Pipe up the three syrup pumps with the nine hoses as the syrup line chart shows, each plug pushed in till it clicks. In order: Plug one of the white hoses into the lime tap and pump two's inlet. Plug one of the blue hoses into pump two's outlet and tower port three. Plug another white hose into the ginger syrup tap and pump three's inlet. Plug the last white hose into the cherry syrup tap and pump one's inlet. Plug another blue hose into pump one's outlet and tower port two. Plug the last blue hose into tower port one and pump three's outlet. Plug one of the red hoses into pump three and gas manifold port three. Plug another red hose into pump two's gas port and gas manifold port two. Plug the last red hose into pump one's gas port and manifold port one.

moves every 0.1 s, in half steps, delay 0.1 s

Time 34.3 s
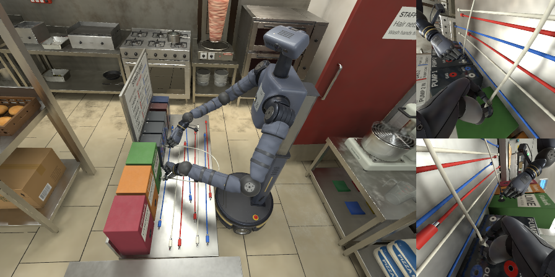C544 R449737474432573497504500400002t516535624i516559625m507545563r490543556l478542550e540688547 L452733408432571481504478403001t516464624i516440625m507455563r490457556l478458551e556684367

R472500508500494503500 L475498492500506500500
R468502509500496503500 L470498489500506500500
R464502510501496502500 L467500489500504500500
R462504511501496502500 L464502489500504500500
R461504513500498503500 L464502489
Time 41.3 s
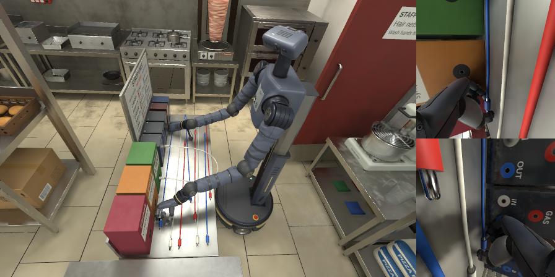C544 R450747528478564573404500471015t515525624i515568625m506543574r490540566l479540559e556700531 L457747351483564425597500478015t515474624i516432625m506457574r490460566l479460559e562705408

R503498500494532500500e464478486 L503500500506466498500e465490533
R503500500494530500500e467478486 L503500500506468500500e471490522
R503500500497518500500 L503500500503480500500i499500500
R502498499499506498500
hold
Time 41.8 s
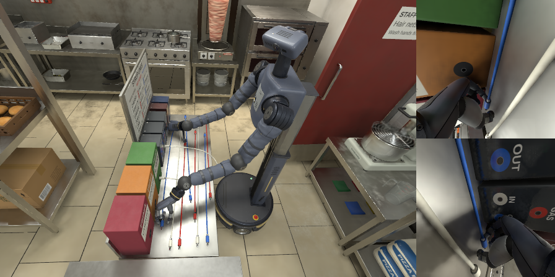C544 R452747528498568573400500498015t515526624i515568625m506543574r490540566l479540559e548695527 L458747351504568427600500505015t515474624i515432625m506457574r490460566l479460559e554703416

R500498500500500500500
Ri500499500 Li500502500
Rt500504500i500495500 Lt500496500i500506500
hold
Rt500504500i500495500 Li500506500
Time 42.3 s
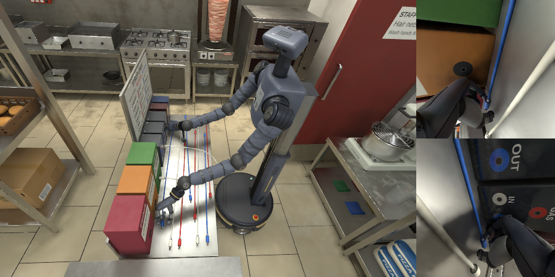C544 R452747528499568573400500498014t515526624i515567626m506543574r490540566l479540559e548695527 L459747351504568427600500506014t515474624i515433626m506457574r490460566l479460559e554703416

Rt500503500i501494500 Lt500496500i501506500
Rt500503500i501494500 Li501507499
Rt500503500i501494500 Lt500497500i501507499
Rt500501500i500499499 Lt501500500i500503499
Rt501511497i502488496m500500499r500500499l500500499 Lt501488496i502513495m500500499r500500498l500500499
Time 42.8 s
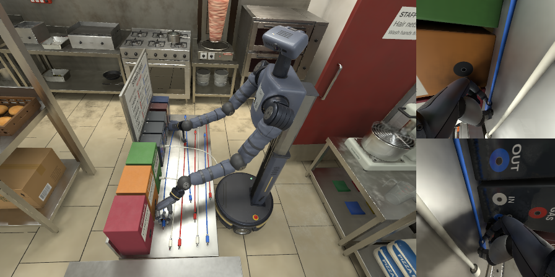C544 R452747528499568573400500498006t515531624i516559626m506543574r490540566l479540559e548695527 L458747351504568427600500505005t515469624i516441626m506457574r490460566l479460559e554703416

Rt502522492i504477490m501500497r500500497l500500497 Lt502476491i504523490m500500497r500500497l500500497
Rt503530487i505471485 Lt503473490i505525489
Ri506472486m500500497r500500497 Lt503478492i504522491m500500497r500500497
Ri506472486m500500497r500500497l501501498 Lt505476490i503525488m500500497r500500497l501499498
R500500500t503525490i505475488m500500497l501501498 Lt505478491i505522490m500500497l501499498
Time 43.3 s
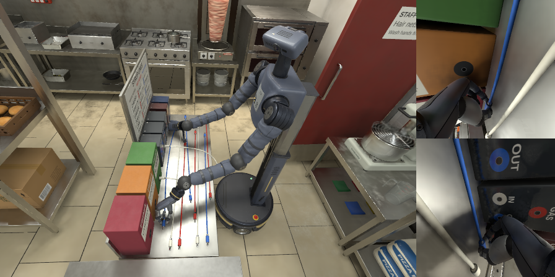C544 R452747528499568573400500498003t515533624i516557625m507543571r490540563l479540557e548695527 L459747351504568427600500506003t514467624i516443625m506457571r490460563l479460556e554703416

Rt502517494i503483493m500500497r500500497l501501498 Lt504480493i504519492m500500497r500500497l501499498
Rt502513496i503487495m500500497l500500498 Lt503487496i502512495m500500497l500500498
R501486502m500500497r500501497l500500498e501500510 L501486502m500500497r500499497l500500498e506502492
R503464500i502486495m500500497l500500498e500502524 L505466503t504484495i501516494m500500497l500500498e516506481
R507438499m500500497r500501498l500501498e504502529 L507434499t503486496i502513495m500500497r500499498l500499498e522506465
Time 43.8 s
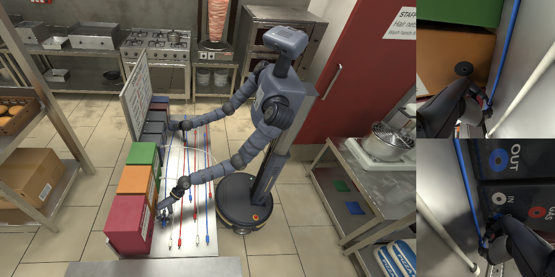C544 R452745528499568573400500498004t515532624i517557625m507544567r490540559l479541553e548695527 L459746351504568427600500506003t514468624i516442625m506456566r490460559l479459553e554703415

R511416501 L511414498t503487496e527504445
R521406503502498499500t502515495i503485494m500501498r500501499l500501499 L520404501502502499500t502485495i501514494m500499498r499499499e529500433
R532404507500498497500t502519494i503482493e519510513 L532404509502502496500t502482494i502517493e528498444
R552426521500498494500t503522492i504480491r500501499e533518517 L554424520501502492500t503479492i504520492r499499499e535504473
R577458537502498490500t502524491i504477490r499501499e549526532 L577454528498502486500t503476491i504522490r500499499
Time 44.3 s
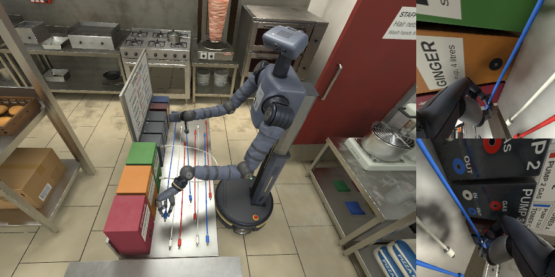C544 R456723528498569573400501496004t516532624i516557625m507545563r490542557l478542551e551697534 L463724352504568427600499504004t516468624i516443625m506455563r490459557l478458551e562704402

R593482544502498487500t501521491i504480490e561528543 L592478534498502483500t503474489i502526487r500498499e563514493
R599494541501498486500t501521490i504479488e565524542 L598492540500502482500t506473488i497528484e572508480
R594500538502498487500t498497503i499504503m500499511r500498510l501497508e564518540 L592498537501502483500t509473488i502529485e569504485
R554502522503500492500t499499503i499503503 L555502521501500489500t509472488i504528486
R515502508t499501502i499501502
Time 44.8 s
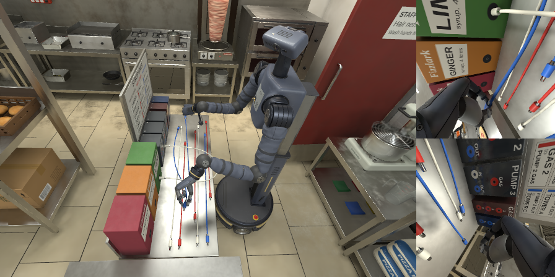C544 R480717538502568574401511493000t516540622i517550624m507544565r490542558l478541553e568704544 L487717362511567427599485501003t514467623i516443625m506455562r490457556l478458551e579707399

R497504503500502497500t500505500 Lt505473489i505526488
Rt501513495i502487495m500500499r500500499 Lt503480493i503519493l500500499
Rt503524490i505475489m500500497r500500497l500500498 Lt502487496i502512496r500500499
Rt502521491i504479490l501500497
Rt501511496i502489496m500500497r500500497 Lt501488496i502514495
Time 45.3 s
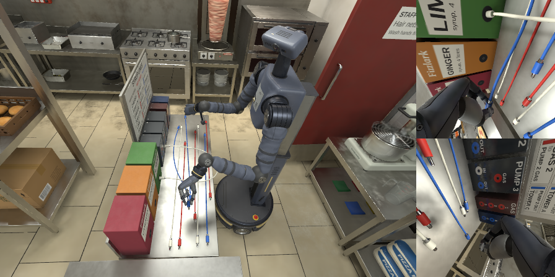C544 R482717539504567574401513494000t515541624i517551625m507544572r490541564l479539559e569704545 L489718363513567427599483502003t517467624i516442626m506455562r490457556l478458550e580707399

Rt501503499i501498499m500500497r500500497l501501497
Rm500500497
Rm500500497r500501497
Rt500503498r500501499l500501499
Rm499500500
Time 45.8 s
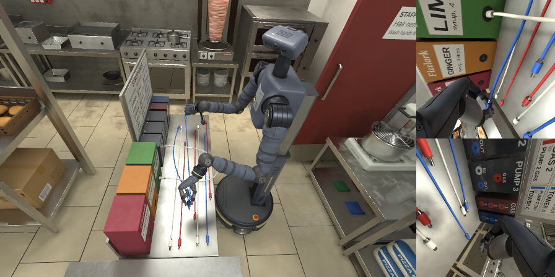C544 R482717539504567574401513494000t515541624i517552626m507544568r490541560l479540555e569704545 L489717363513567427599483502004t518467624i516442626m506455562r490457555l478458550e580707400

Rm500500501
Rl500500501 Lt499488496l500500501
hold
hold
hold
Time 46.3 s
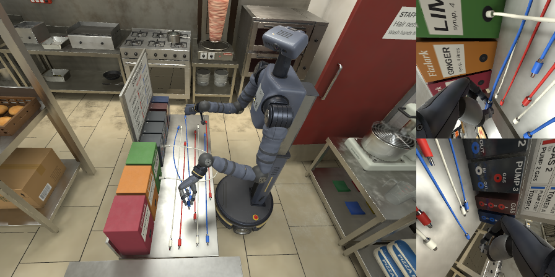C544 R482717539504567574401513494000t515540623i517552625m507544568r490541560l479540555e569704545 L489717363513567427599483502004t517467624i516442626m506455562r490457555l478458551e580707400

hold
hold
Ri500497499
hold
R493502495t500502499i500498499m500500501r500500501 L499500496
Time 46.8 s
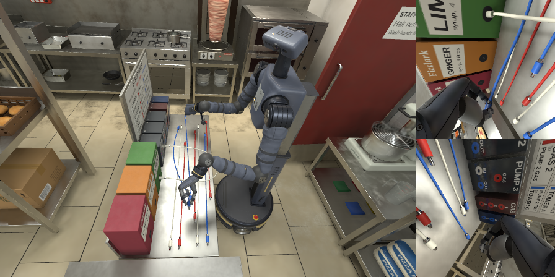C544 R482717539504567574401513494000t515540623i517552625m507544568r490541560l478540555e569704545 L489717363513567427599483502004t516467624i516442626m506455562r490457555l478458551e580707400

R477506486500502503500t500496500i500504501m500500503r500500502l500500502e475492505 L495502488
R459514474498502507500t500490500i499512501m500500505r500501503l500499504e462486501 L492504478
R444526466499504508500t500488501i498514501m500500505r500501503e459486477 L487506469
R435534458499504511500r500500502l501499503e451484468 L486508462
R431540454499504511500i499504499e444478472 L485508458
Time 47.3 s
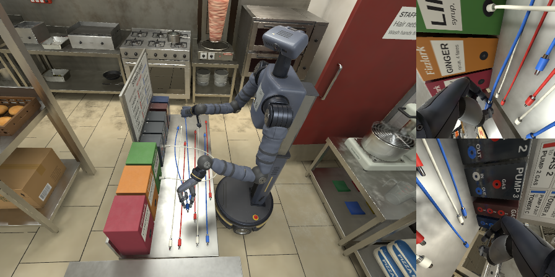C544 R474721535503568574400509496006t514532624i516561626m507544573r490542563l478540558e562702543 L487718358513567427599483502004t516467624i516442626m506455562r490457555l478458551e579706397

R436542460499504511500t501499500r500499501e450478466 L486508459
R447538469498504510500r500499501e464482465 L488506468
R466530479t500501500 L492504478
R485514489r500499501 L497500490
hold
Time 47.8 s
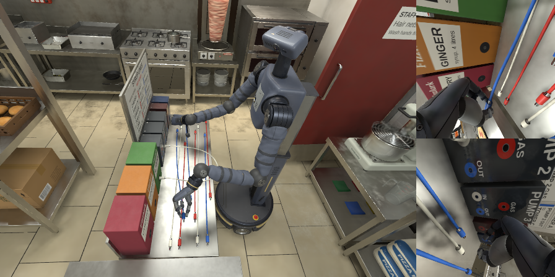C544 R459731525501568573400501500011t515528624i515565625m507544574r490541565l479539560e550697534 L484720349513567427598483502004t516467624i516442626m506455562r490457555l478458551e576704393

hold
L501500502
Lt499488497
hold
hold
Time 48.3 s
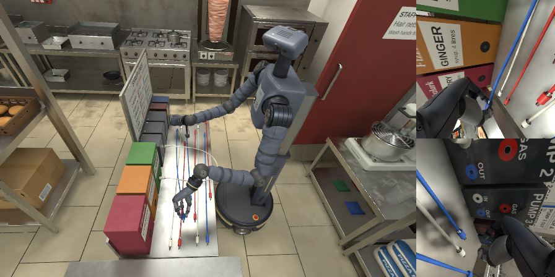C544 R458732525500568573400500500011t515529624i515565625m507544574r490540566l479539560e550696534 L484720348513567427599483502004t516467624i516442626m506455562r490457555l478458551e576704392

hold
hold
hold
hold
hold
R499522496501496502500
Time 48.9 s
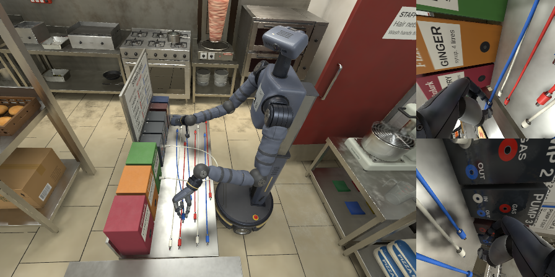C544 R458732525500568573400500500011t515529624i515565625m507544574r490540566l479539560e550696534 L484720348513567427599483502004t514467624i516442626m506455562r490457555l478458551e576704392

R496544493501490502500t500501500
R495554488500486500500
R495554488498488501500 Lt502487496
R500542484498492501500
R501526483
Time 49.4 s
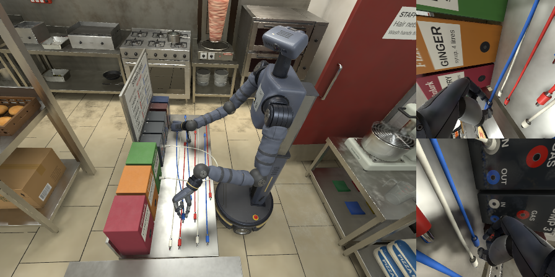C544 R457744522493568573400500491010t515530624i515565625m507544574r490540566l479539560e551697533 L484720348513567427599483502004t514467624i516442626m506455562r490457555l478458551e576704392

R502514487
R500508494
R500506497
hold
hold
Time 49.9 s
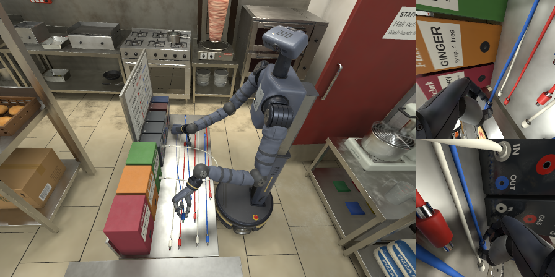C544 R457747520492568573401499490010t515530624i515565625m507544574r490540566l479539560e551697531 L484720348513567427599483502004t515467624i516442626m506455562r490457555l478458551e576704392

hold
Rt500504500i500497500
hold
Rt500504500
Rt500504500i500497500
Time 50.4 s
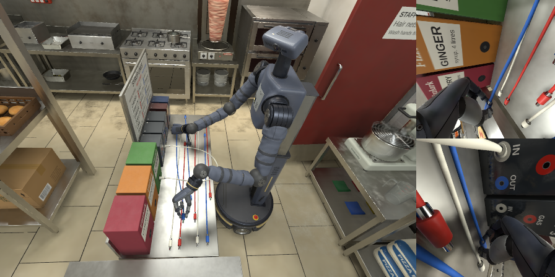C544 R457747519492568573401499490006t515533624i515563625m507544574r490540566l479539560e551697531 L484720348513567427599483502004t515467624i516442626m506455562r490457555l478458551e576704392

Rt500504500i500496500
Rt500501500i500499500
Rt501512496i502488496m500500499r500500499l500500499
Rt503523490i505477490m500500497r500500497l500500497
Rt504529486i506471486
Rt503527487m500500497r500500497l501500497
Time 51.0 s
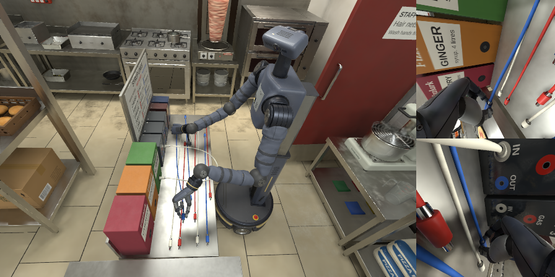C544 R457746520492568573401499490002t515536624i518561625m507544573r490540564l479539558e551697531 L484720348513567427599483502004t515467624i516442626m506455562r490457555l478458551e576704392

Rt505527488i501470486m500500497r500500497l501501497
Rt507528488i504471486m500500497
Rm500500497r500500497l500500498
Rt507529487m500500497r500501497l500500498
hold
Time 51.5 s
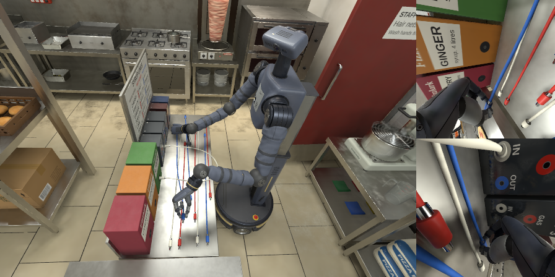C544 R457747520492568573401499490001t514536624i517560625m507544568r490540560l479540554e551697531 L484720348513567427599483502004t515467624i516442626m506455562r490457555l478458551e576704392

Rm500500497r500501498l500501498
hold
hold
Rm500501498r499501499l500501499
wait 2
R507478502500502500500r500502499 L502496499500500506500
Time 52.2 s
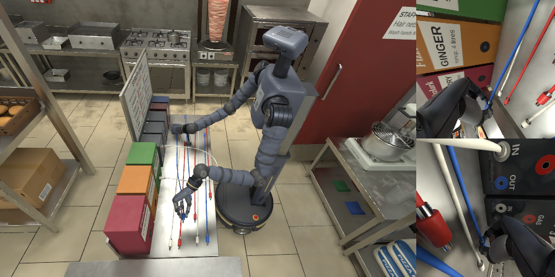C544 R457747519492568573401499490002t515536624i517560625m507545563r490542556l478541551e551697531 L484720348513567427599483502004t515467624i516442626m506455562r490457555l478458551e576704392

R515454505 L506492498499500511500
R523430509500502500500 L511490498500500516500
R536418514500504497500 L520488501502500517500
R555424524500504494500 L534490515
R572442538502502490500e539514548 L550492528500500500500
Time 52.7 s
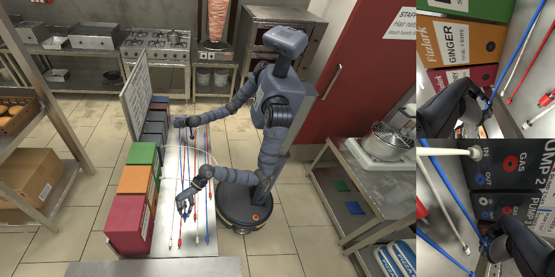C544 R464731522494569573400500492002t515536624i517560625m507545563r490543556l478542551e555699535 L487718349505568427600495502004t515467624i516442626m506455562r490457555l478458551e582705394

R584466549502500487500e548514556 L562496539499502490500
R591482554504500486500e557514557 L569498546498502483500t502484494i503517493r500500501
R594488554504500486500 L570500551499502480500t503481493i504520491
R593488552503498485500t506529487 L571500549499502480500t503479492i504523490
R593490552503498485500 L571500549500502482500t503476490i504525488e550490497
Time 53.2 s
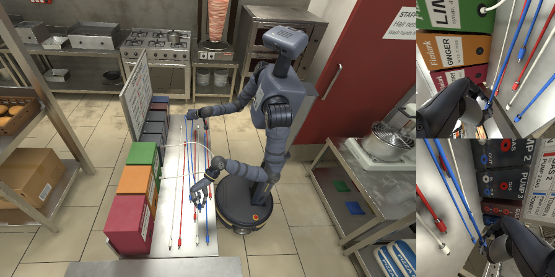C544 R488723534501568574401511491002t516536624i517560625m507545563r490543556l478542551e569703550 L504717361511567426599483500003t516467624i518442626m506455562r490457556l478458551e595706398

R593490552503500485500 L571502549501502480500t503473489i503528486e549486484
R593490552501500486500 L571502549500502479500t503472488i503529485e546488495
R593490552502500487500 L571502549499502480500t504472488e543492510
R593490552504500486500 L571500552499502480500i506528486e542492512
R590488552503498485500 L570500553500504479500e538488501
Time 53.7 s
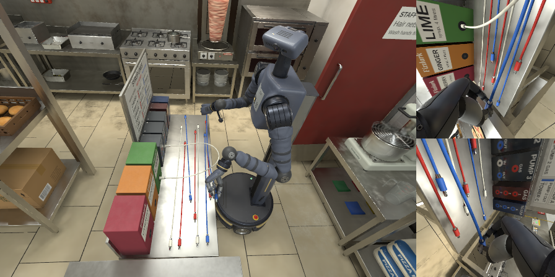C544 R514720548508566575404524489002t518536624i517560625m507545563r490543556l478542551e588702565 L524718374521564426594466498003t516467624i516443625m506455562r490457556l478458551e609703399

R579486548503494482500 L560498557500508479500
R561484540504488480500 L544494563499512477500
R520484523507480481500 L509488566497520479500
R481482509507472481500 L475484566496528483500
R462482501506470479500t502528487i504471486 L460482566497532484500
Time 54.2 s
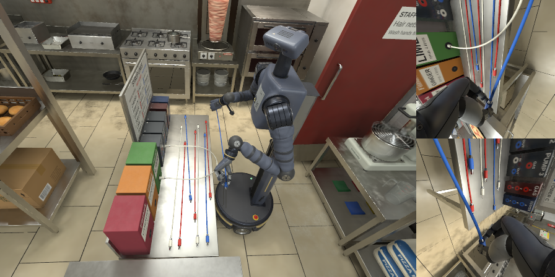C544 R528715558508561579411540478002t518536624i517560625m507545563r490543556l478542551e600694579 L535715391522558421585450486003t516467624i516443625m506455562r490457556l478458551e613702401

R460482500507468481500 L458482568498532486500
R463482500507468483500 L461482571499532490500e429516503
R466482503505466488500 L463482577503534495500t502479492i504522491r500500499l501500499e434512506
R466482503503466492500 L465482583507534502500t501483494i503517493
R466484503502466493500 L465484585511534506500t502480493i504520491
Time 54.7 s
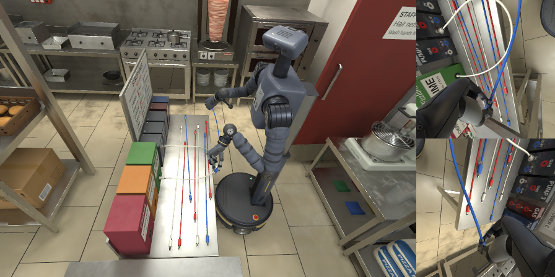C544 R517710559492556583429555456002t518536624i516560625m507545562r490543556l478542551e589690584 L523710411501556417572443461003t516467624i516442626m506455562r490457556l478458551e595707403

R469488503503468495500 L467488587515532511500t502477491i504524489
R471490504503468497500 L470490584516532515500t503475489i504527487
R473490502502468499500 L470490581516532515500t505472488i501529485
R473490502502470499500 L470488581517530514500
R473490505502470499500t501528487 L468488583517530514500i506528486
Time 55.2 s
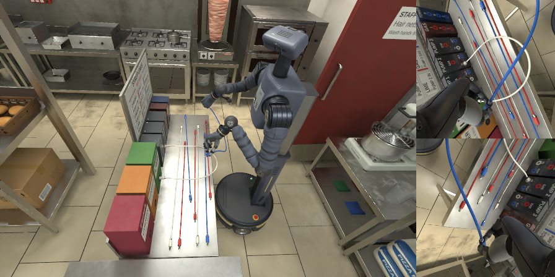C544 R508707559469554578448559439002t518536624i516560625m507545562r490543556l478542551e586684591 L513707435469564430562457434003t514467624i516443625m506455562r490457555l478458550e588709410

R470490505502468499500 L468490583517530517500e462498483
R466496506500468500500 L464496581517530517500e438492456
R459502504499470498500 L457504576517532514500e446492468
R447514503499470498500 L446516573518530508500e461494489
R437530504496472498500 L435528569517528507500
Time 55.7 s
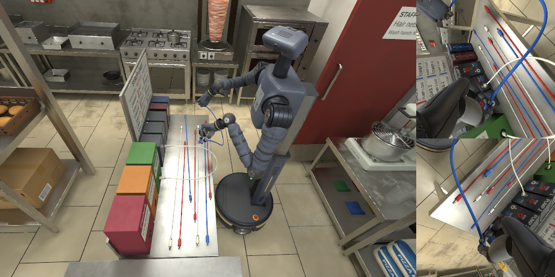C544 R497706560448554566468560426002t518536624i516560625m507545562r490543556l478542551e585676597 L501706459443567453544476413003t515467624i516443625m506455562r490457555l478458550e577708407

R432544503496478498500t500528487 L426540558515524505500
R426552503494480500500 L421550547514522501500
R423558500493482498500 L419554538513520500500
R423560500493482498500 L418556534513518500500
R423560500492482499500 L419556535513518500500
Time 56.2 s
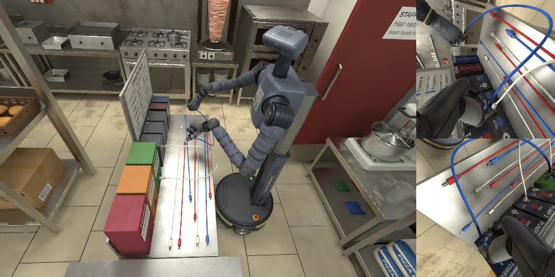C544 R477720560438558552485557419002t517536624i516560625m507545562r490543556l478542551e577678594 L481718474434570474525488404003t515467624i516443625m506455562r490457555l478458550e565706406

R425560501492484499500 L419556535513518500500
R425560501493484498500 L421556537513518500500e428470496
R426558500494484500500 L422554535510516499500e425466499
R438548498494486500500 L432546525510514499500
R453538498494490500500t500528487 L449534520510512499500
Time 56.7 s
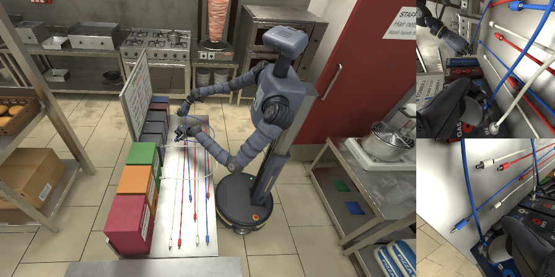C544 R456736561431561539498552414002t517536624i516560625m507545562r490543556l478542551e563681585 L459734485432573491509497400003t515467624i516443625m506455562r490457555l478458550e548699408

R475520498497494500500 L474518509
L493504501
Lt506474489i505525488
Lt505482494i503517493
Lt504487496i502512496
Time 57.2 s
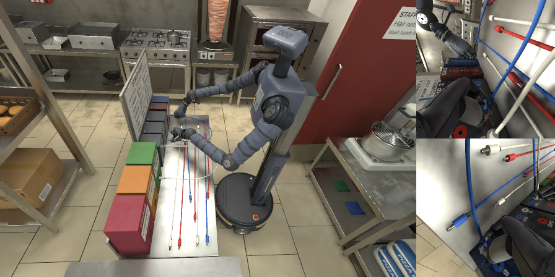C544 R451739560430562535501550413002t515536624i516560625m507545562r490543556l478542551e557682581 L454737487432573496505500400003t515467624i516443625m506455562r490457555l478458550e542696409

hold
Lt502487496
hold
hold
hold
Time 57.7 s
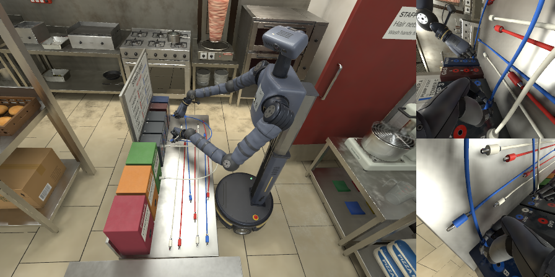C544 R451740560430562535501550413001t513536623i516560625m507545562r490543556l478542551e557682581 L454737487432573496505500400004t517468624i516442626m506455562r490457555l478458550e542696409

hold
L495502504
R497500500 L491504505
Rt505527488i505470485 L488502505
R497500500 L487500503t500487496
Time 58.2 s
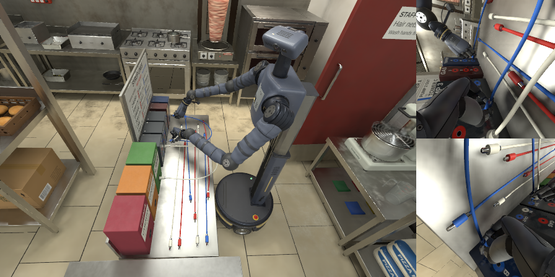C544 R451740560430562535501550413001t513536623i516560625m507545562r490543556l478542551e557682581 L453738488432573496505500400004t517468624i516442626m506455562r490457555l478458550e541696410

R497500500 L487498500
R496500501 L489500499
R492500499 L490500498
R489500499 L490498498
R489500499t506527488 L493498495
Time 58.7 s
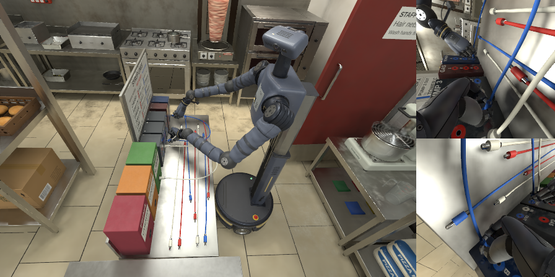C544 R449740561430562535501550413001t513536624i517560625m507545562r490543556l478542551e555682580 L450738488432573496505500400004t516467624i516442626m506455562r490457555l478458550e539694411

R489502499 L495496494t501486495i502515494l500500501
Lt501483494i503518493
Lt502480492i504521491
Lt502476491i504523490
Lt503474489i505526488
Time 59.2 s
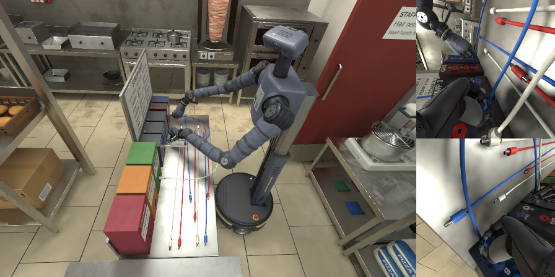C544 R448740561430562535501550413002t514536624i517560625m507545562r490543556l478542551e554681579 L449737488432573497505500400003t516467624i516442625m506455562r490457555l478458551e538694411

Lt503472488i505529486
R494500500499500498500t507535482i506464479 L493500498t505465482i506535479
R490500501500498497500t507536481i506463478 L489500496500502500500t505463481i507537478
R484500500500496497500t508537480 L483500493500504500500t505462480i508538477
R480498501500496497500 L479500491500504500500
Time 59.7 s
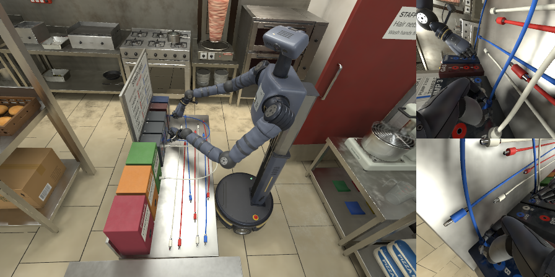C544 R447740561431563534503550413001t515536624i516560625m507545562r490543556l478542551e553681578 L449737488432573497504500400002t516466623i516442625m506455562r490457555l478458551e537693411

R476498502500496497500 L475500490500506500500
R477498504500494497500 L475500490500506500500
R474496507500494500500 L472500489498506501500
R470496508500496500500 L468502488500506503500
R467498507502496499500t503536481 L464502486500504503500
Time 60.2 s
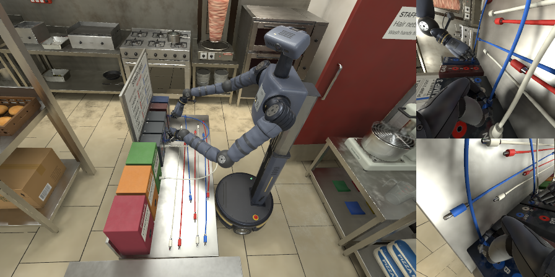C544 R445740561431566530509549414001t518537623i516560625m507545562r490543556l478542551e549679576 L447737487433574502497500400002t517465623i517442625m506455562r490457555l478458551e533690409

R464498507502496499500t502536480 L461502486500502503500i508540476
R464498507 L463502487500502503500
R471500506501500502500 L468502488
L470502489498500501500
R473500505500500503500 Lt501467482
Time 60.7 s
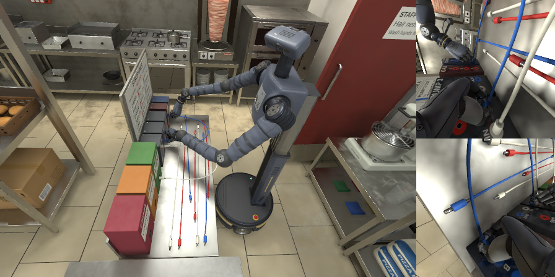C544 R443739561432567529513550414000t520540622i516563626m507545562r490543556l478542551e545678574 L445737486432574504494500400000t520462622i516439626m506455562r490457555l478458551e531688408

R481502503500506506500 L480502496501492502500
R499504498501514510500 L497502503501482502500
R503504497501514510500 L502502506498482501500
R502504499500508506500 L500500503498490501500
R499502498
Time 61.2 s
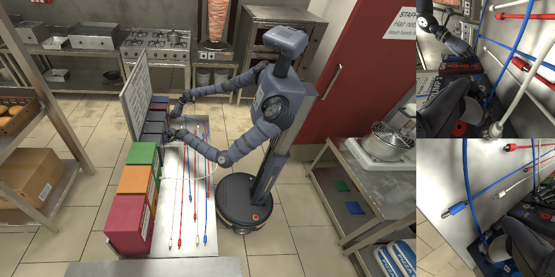C544 R444740561431564533505550414000t518539623i516563625m507545562r490543556l478542551e549680576 L446737487432573498502500400001t518463623i516439626m506455562r490457555l478458551e534691409

hold
R497502500t503532483i508462480 L496500501t503467483i508540477
R500502500t501517493i503480493 L498500501t501483493i503521492
R503502500t500499500i501500500 L501500502t500500499i500499500
Rt500499500i500502500 L503500500t500501500i500498500
